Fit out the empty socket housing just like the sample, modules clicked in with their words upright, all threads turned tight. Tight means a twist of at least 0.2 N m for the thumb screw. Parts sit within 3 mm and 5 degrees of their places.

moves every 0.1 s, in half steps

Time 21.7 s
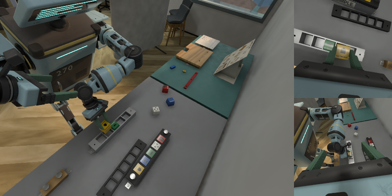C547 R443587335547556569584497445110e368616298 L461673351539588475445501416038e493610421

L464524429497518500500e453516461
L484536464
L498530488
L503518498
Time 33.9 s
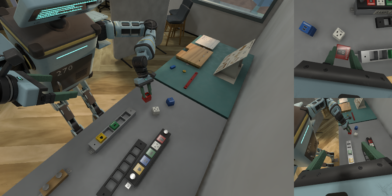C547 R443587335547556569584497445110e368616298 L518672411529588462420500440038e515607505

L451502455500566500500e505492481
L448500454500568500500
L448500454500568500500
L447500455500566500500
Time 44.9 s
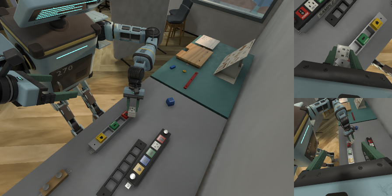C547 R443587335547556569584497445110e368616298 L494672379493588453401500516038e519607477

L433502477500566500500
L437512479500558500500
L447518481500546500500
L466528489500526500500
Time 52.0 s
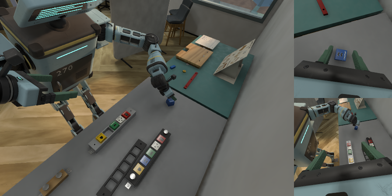C547 R443587335547556569584497445110e368616298 L564681424560577522534500406060e518621485

hold
L499516498
L499532498499498498500
L497538500
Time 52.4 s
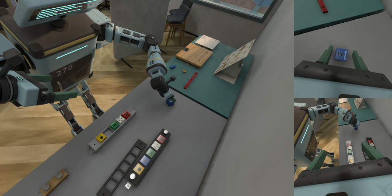C547 R443587335547556569584497445110e368616298 L564686424561576522535500406060e517622485

L496534498
L499528498
L500520500
L500510500
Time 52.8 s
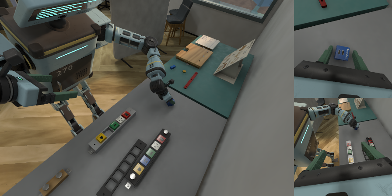C547 R443587335547556569584497445110e368616298 L563691424561576522535500406060e517625483

L500504500
hold
hold
L500498500500500500460
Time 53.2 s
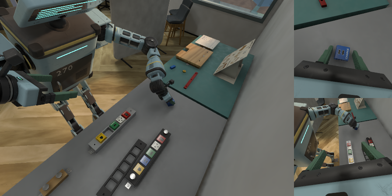C547 R443587335547556569584497445110e368616298 L563691424561576522535500406060e517626483

L500498500500500500460
L500500500500500500460
L500500500500500500460
L500500500500500500490
L500500500500500500490
L500496500500500500490
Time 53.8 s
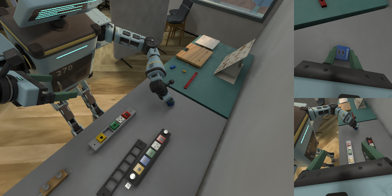C547 R443587335547556569584497445110e368616298 L563691424561576522535500406038e517625483

L500476500
L499450498500506500500e506470511
L491428489500520500500e507458525
L478418479500536500500e505458535
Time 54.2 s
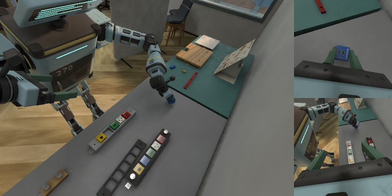C547 R443587335547556569584497445110e368616298 L563681423562576518528499404038e518620486

L450436456500550500500e502468529
L423460436500560500500e501480517
L413484429502564499500e501492507
L416494429500566500500e500496503
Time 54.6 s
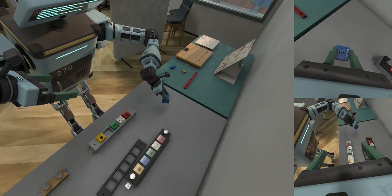C547 R443587335547556569584497445110e368616298 L548671410564576491485500401038e518615491

L415502432500566500500e500498503
L415502435500566500500e500498500
L418500435500566500500e500498497
L417500438500566500500e501498494
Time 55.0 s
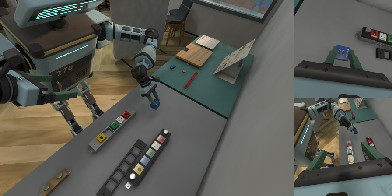C547 R443587335547556569584497445110e368616298 L529672396552576461440501420038e518615491

L417500441498566501500e501494492
L417500441500566503500
L417500444501564502500
L414500443500566500500e502488468
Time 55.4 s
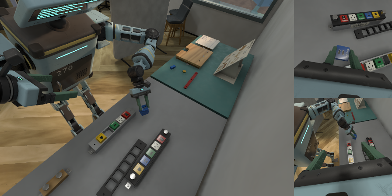C547 R443587335547556569584497445110e368616298 L511672383527576441409500459038e518613487

L414500443500566500500e503482459
L411500443500566500500e502478448
L406502442500566500500e499476434
L403500442500566500500e495472423
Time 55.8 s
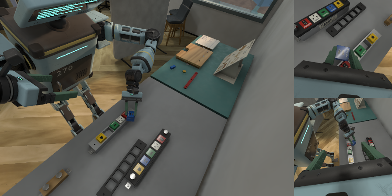C547 R443587335547556569584497445110e368616298 L492672370495576436400500507038e519609476

L396500440500566500500
L396500440500562500500
L405510445500554500500
L421520455500542500500
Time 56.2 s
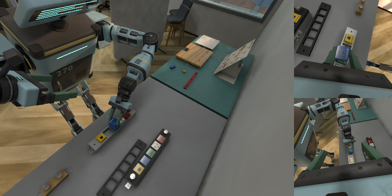C547 R443587335547556569584497445110e369616298 L470673357467577445414500551038e515608456

L450530473500524500500
L480532491
L496522498500502500500
L500508500
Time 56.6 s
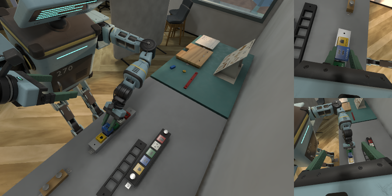C547 R443587335547556569584497445110e369616298 L463679354461577448420500560038e512614450

hold
hold
L501506502501498502500
L503510500500498503500
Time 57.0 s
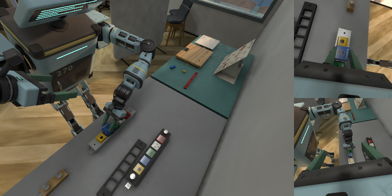C547 R443587335547556569584497445110e369616298 L463680354461577449419499559038e512614450

L502512499
L500512500
L500514500
L500514500
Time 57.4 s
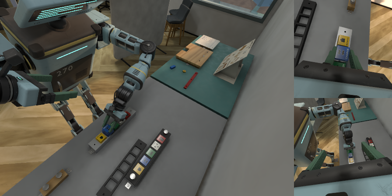C547 R443587335547556569584497445110e369616298 L463682353461576448419499559038e512616450

L500510500
hold
hold
hold
L500512500
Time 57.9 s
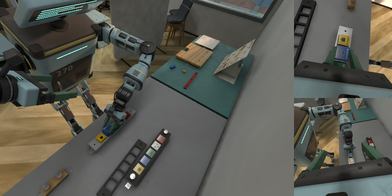C547 R443587335547556569584497445110e369616298 L463683354461576448419499559038e512617450

L500524500
L500536500502500499500e493512491
L500546500504500499500
L500550500506500498500
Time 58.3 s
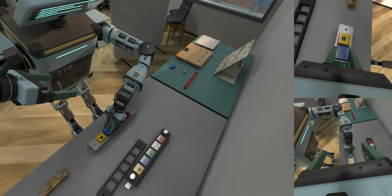C547 R443586336547556569584497445110e368616298 L463686353461576448419499559038e511618449

L500558500
L498542501
L501540502
L500528500
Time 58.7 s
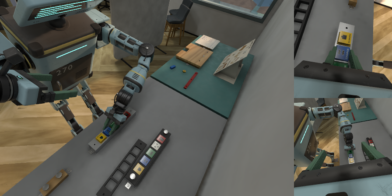C547 R442587336547556569584497445110e368616298 L463689353461576448419499559038e511620449

L500514500503500498500
L500506500502500499500
L500498500
hold
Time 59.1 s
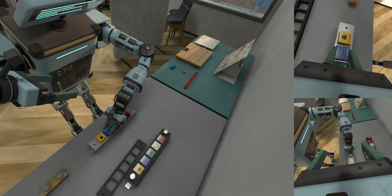C547 R443587335547556569584497445110e368616298 L463689353461576448419499559038e511620449

L500496500
hold
hold
L500496500500500500522
hold
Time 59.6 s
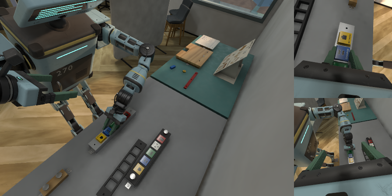C547 R443587335547556569584497445110e368616298 L463688353461576448419499559048e511620449

hold
L500504503
hold
hold
hold
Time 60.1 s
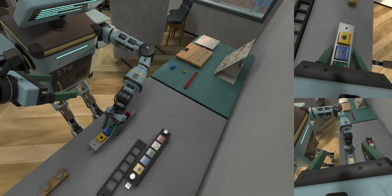C547 R443587335547556569584497445110e368616298 L463688353461576448419499559060e511620449

R508524491498500501466 L502478503
R519550482495500504500 L506454511
R529574472494500505500 L523446533500496500500
R535590467491500507500 L542452559498492501500e529460572
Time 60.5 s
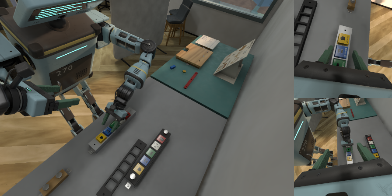C547 R445594332546558567584497445084e368620298 L464682355461576448419499559060e514615454

R540602463489500509500 L558466579497490502500e530470599
R542608459486502508500 L565478591497488502500e524482614
R540610458485502510500 L567484595497486502500e515490621
R540612458484502512500 L567484595497486502500e506492626
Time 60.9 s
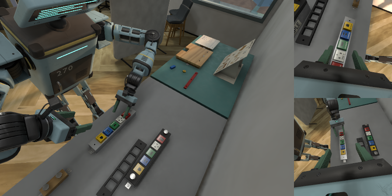C547 R455620323541568561584498445076e370627300 L479674376466574442413499550060e519610478

R540610458484500512500 L566484596497484502500e494496627
R542612456482500512500 L566484596496484501500e483500626
R540610458482502512500 L567484595494484502500e473496624
R540612458483502511500 L567486595494484502500
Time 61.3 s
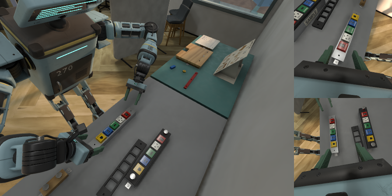C547 R464644313534579552584499446076e376631302 L494671397472571435408500539060e515609505

R540610458483502511500 L566484593496484501500
R542610456483502511500 L567484595497482502500
R542610456486500511500 L569484596497482502500
R542608459487502510500 L569484596496484501500
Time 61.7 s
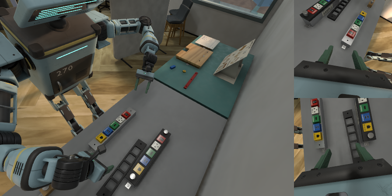C547 R472669304527587542584500446076e386635306 L508667418480568430404500526060e504609529

R540598460488502507500 L567484595496486501500
R537586463489502506500 L567486595496486501500
R532562469 L563486588496488501500
R525544477 L559486584496490501500
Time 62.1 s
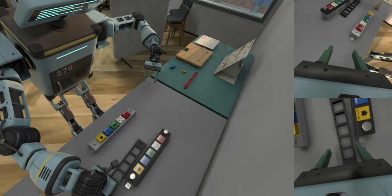C547 R480687296523590536584501445076e399636312 L523663438488565425401500516060e491609543

R514520489 L546488568497492500500
R506506495497500500500 L534490549499494498500
L518496526
R500500500
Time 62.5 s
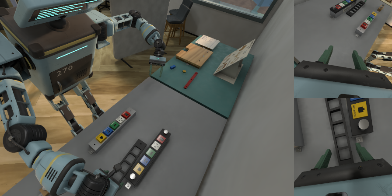C547 R481690294523591535584500445076e402635314 L530661449491564424401501512060e486608548

hold
hold
R498516501
R497532502502500499500
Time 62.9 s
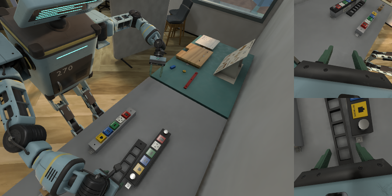C547 R481691295523591535584500445076e402635314 L530661449491564424401501512060e486608548

R495538504
R498532501
R498526501
R500520500
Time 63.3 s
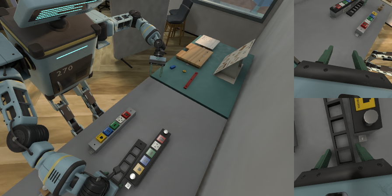C547 R481698295523590536584500445076e403638316 L530662449491564424401501512060e486608548

hold
R500504500
hold
hold
